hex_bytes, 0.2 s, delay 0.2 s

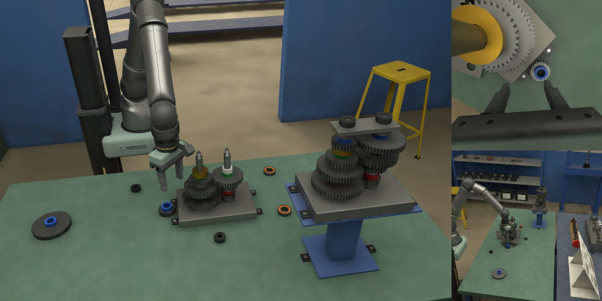R -177 699 903, 0 100 0, -56 0 -83, 60. Base. Camera 797, -1 55 84, 100 2 0

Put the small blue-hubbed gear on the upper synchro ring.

7EE8789517F97FE73C751800800800
